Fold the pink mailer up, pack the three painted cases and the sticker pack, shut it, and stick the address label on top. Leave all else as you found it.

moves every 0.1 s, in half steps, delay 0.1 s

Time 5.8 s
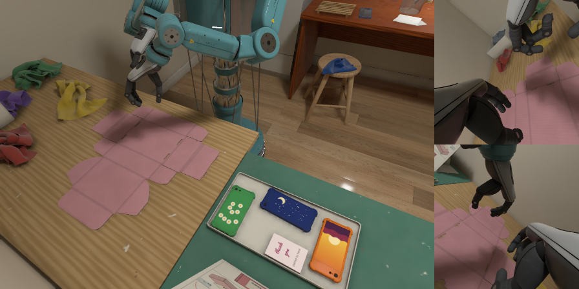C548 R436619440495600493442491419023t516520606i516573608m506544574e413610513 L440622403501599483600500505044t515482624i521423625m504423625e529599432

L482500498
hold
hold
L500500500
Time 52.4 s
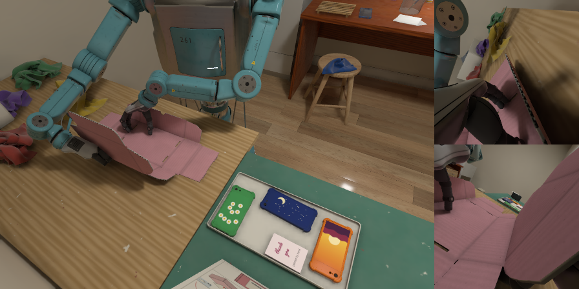C548 R399668381530595508583478448000t519540602i520554603m506543570e380620454 L419666416491595472596501473070t513496624i519410625m504412625e518627420

R535470561477502509500t499490504i498507503m500500502
R540474566477500511500t500494502i499505502m500500501
R542480566481498508500t500497501i499503501
R539494564489498505500t501503499i501497499
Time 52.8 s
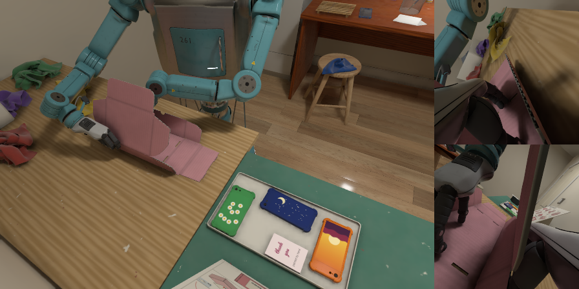C548 R405661392525597493583475450015t517525608i517566608m506543573e371627475 L419666416491595472596501473070t513496624i519410625m504412625e518627420

R532504555496500500500t504509496i502491496m500500498
R507502511t506514494i502487494m500500497
R477496460t506514495i502489495m500500497
R461494436t504498501i499506502m500500502
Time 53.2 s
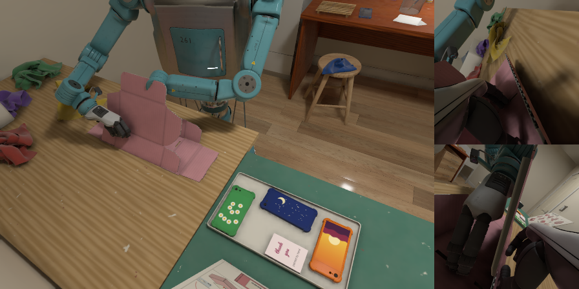C548 R410660401522597487584475453005t514531605i519559605m506543572e369629485 L419666416491595471596501473070t512496624i519410625m504412625e518627420

R471496457t502493503i498509504m500500502
R488500485i498510504m500500502
Rt500494502i499503501m500500501
hold
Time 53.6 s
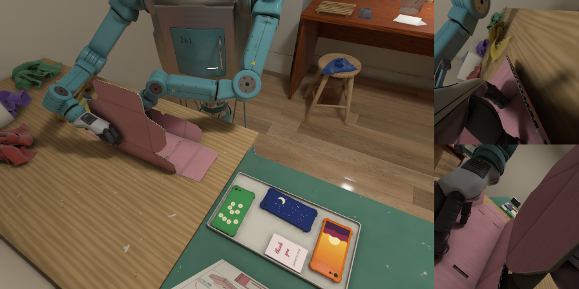C548 R405659392523597488584474453008t518530605i518564607m506543573e370627476 L419666416491595471596501473070t512496624i519410625m504412625e518627420

R500502498500500500500t499498501 L498502498500500500500
Rt499499501
Rt499500501
L502504500
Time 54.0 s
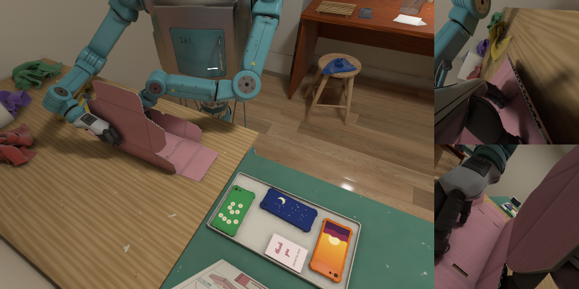C548 R404660392523597488584474452012t518527607i518565608m506543574e370627476 L419666416490595471596502473069t515496624i521411625m504412625e517627420

Rt500501500
R495502494 L504512500
R484500482t500502499 L508528499502500496500e507494491
R466500468t500505499i500496500 L512528499e508486485
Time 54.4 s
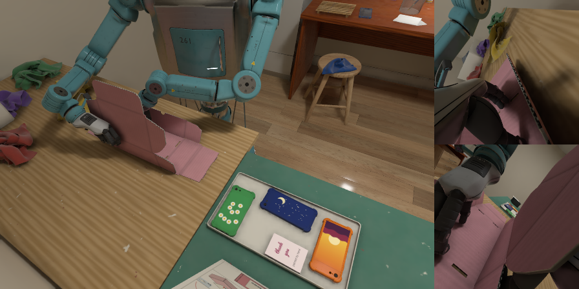C548 R404659392523597488584474452011t517528607i518565608m506543574e370627476 L419666416490595471596502473069t515496624i521411625m504412625e518627420

R445502456t500505499i500495500 L513504494t502500500i501499500m500499500
R427504460 L514486484507500493500t502503500i502499500m500497500
R416500487t500502500i500495500 L518478462519500492500i501501501m500497500
R415500511498506500500t500502500i500495500 L520480443529500493500
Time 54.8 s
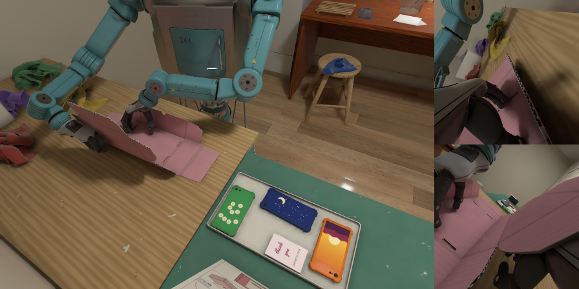C548 R393660384523596488584474452005t517532606i518561608m506543574e371623468 L421665415493596473596499473070t515496624i521409625m504411625e519624417

R430506522493514495500t500502500i500495500 L523486435535500492500
R446510524491522491500t501503500i501495500 L521490437533496492500m500499500
R456510523491528487500t501503500i501495500 L518498446531488492500e492472485
R460510525489530487500t500503500i500495500 L515506452528480495500e494472485
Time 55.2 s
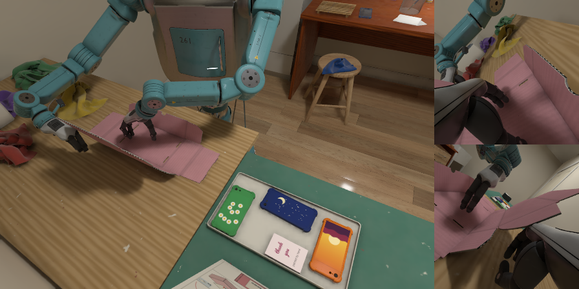C548 R378660387526595482578469446000t517535606i519555608m506543574e368622473 L426662403499600496597500474074t515497624i521408626m504409625e518618413

R462512524489530487500t500503500i500497500 L515510452526476495500e494474487
R468508522491524489500t500503500 L514514460522480496500t500502500i500498500m500498500e493480493
R481506512495514492500t500504500 L508520479512490497500e494492497
Rt500505499 L501524494i500499500e496500500
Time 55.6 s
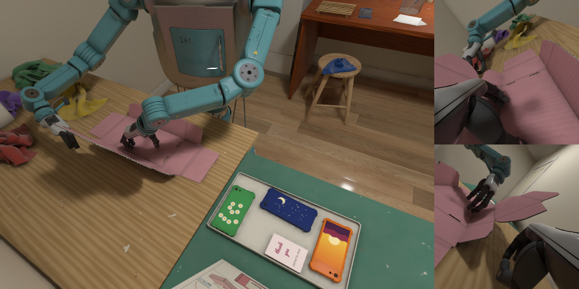C548 R370662392529590469562457434000t518538607i519552608m506543574e367626485 L429664394502599516599500489075t515498624i521408626m504408625e517612410

Rt500501499i501498499 L500528500500500500500e496502502
Rt500502498i501497498m500501498 L502528500e496502504
R500502498m500500497 L504528500m499497502
Rm500500497 Lm499496502
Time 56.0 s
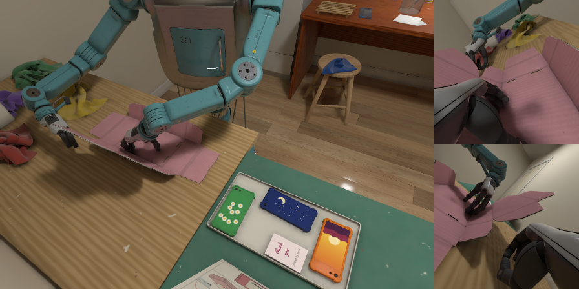C548 R370662392530590467560456433000t518540606i520551608m506543573e367627486 L429666393500598517599502490076t515500624i521407626m505410624e516612410

Rm500500497 Lm499495503
Lm498494503
Rm500500498 Lm498493503
Lt500499501m498492503
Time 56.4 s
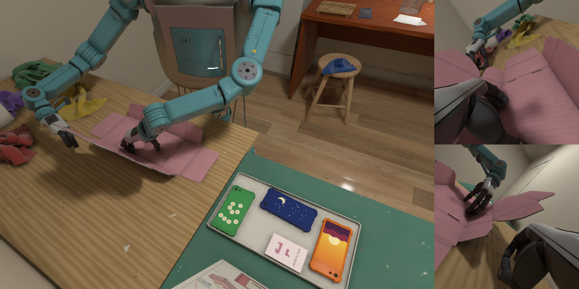C548 R370662392530590468560456433000t518540606i520551608m506544569e367627486 L429666393500599517599502490077t515501624i521407626m505411624e516612410

R498502496m500500499 Lm497491503
Lt500499501m497490503
Rt500501499 Lm497489502
hold
Ri500498499 Lt499499500m497488502
R500504498 Lm496487502
R521520508494508501500 L506532501
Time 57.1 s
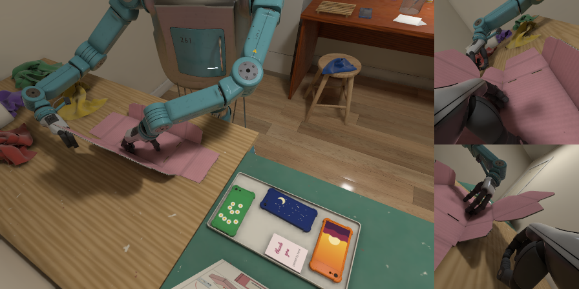C548 R370662392530590468560456433000t517539606i520551608m506544568e367627485 L429666393499599517599502490076t515499625i521407626m505410625e516612410

R546540519486520500500 L508536501t499500499m496486501
R559538528482522500500 Lm496485501e496504502
R559524526482514500500 L508538501
R551500527486500504500 Lm496485501
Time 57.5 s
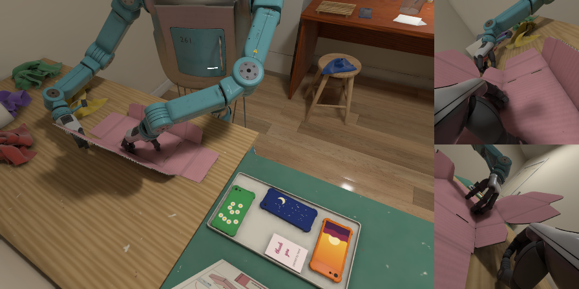C548 R378667396525587457553451431000t517539606i519551608m506544568e371633498 L429666393499599517599503490076t515499624i521407626m504409625e517611409

R542480530489488507500 Lt500501500
R536480532491478511500 Lm496485501
R528486533489470513500e490488519 Lm496484501
R528492531489468511500
